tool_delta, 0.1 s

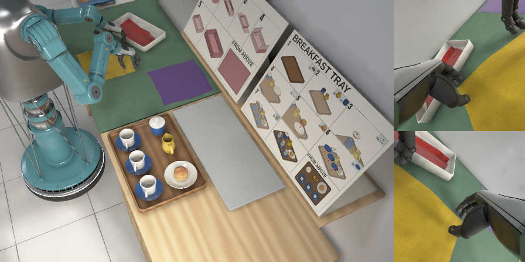R -353 1368 1556, -4 100 -2, 91 4 42, 37, tips 15 23 124, 22 78 126, 4 72 125. L -436 1368 1730, -4 100 -2, -90 -5 -42, 38, tips 15 -23 124, 21 -79 125, 4 -73 125. Base. Camera 1392, -1 77 64, 100 1 0

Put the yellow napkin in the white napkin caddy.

R498479492499499499499t500499500i499494500m500501500 L498521493501499500498t500501500i500506500m501500500 B500500500
